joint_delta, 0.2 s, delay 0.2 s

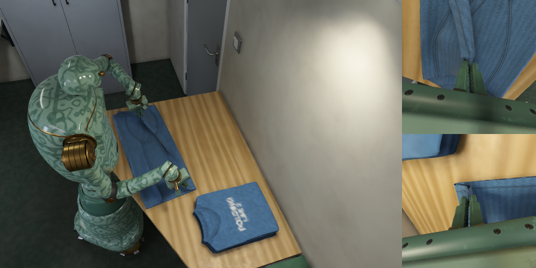R joints 11 -1 -1 113 43 -115 116, 464 -207 54, 41 11 -91, -87 -23 -42, 5. L joints 21 64 -45 143 88 -116 29, 274 269 95, 7 3 -100, -96 -27 -8, 5. Torso joints 380. Base. Camera 332 -958 1381, 16 62 -77, 98 -19 5

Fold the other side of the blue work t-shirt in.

R459531485504480594473502 L426487476493376553478502 B500500500
